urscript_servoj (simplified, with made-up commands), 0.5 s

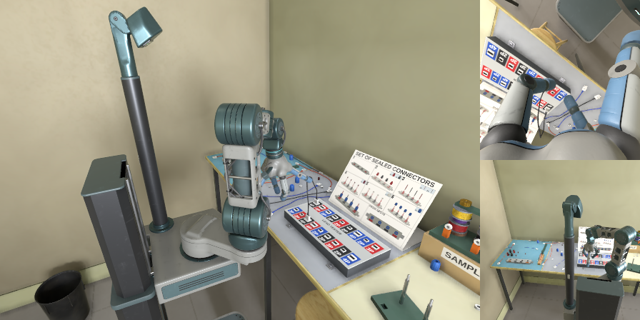R joints 48 -99 -12 128 13 59 -46, 376 59 216, 14 -1 -99, 8 100 0, 29, tips 0 -24 157, 124 0 138, 0 24 158, -124 0 138. Torso joints 592. Base. Camera -45 -686 731, 31 86 -40, 93 -36 -5
servoj([0.8455, -1.7349, -0.2111, 2.2317, 0.2213, 1.0316, -0.7954])
rq_move(209)
set_thumb([0.000, -0.024, 0.157])
set_index([0.124, 0.000, 0.138])
set_middle([0.000, 0.024, 0.158])
set_ring([-0.124, 0.000, 0.138])
set_torso([0.592])
set_base([0.000, 0.000, 0.0000])

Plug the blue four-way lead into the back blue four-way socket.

servoj([0.8456, -1.7314, -0.2082, 2.2300, 0.2183, 1.0316, -0.7963])
rq_move(210)
set_thumb([0.000, -0.025, 0.158])
set_base([0.018, 0.000, -0.0001])
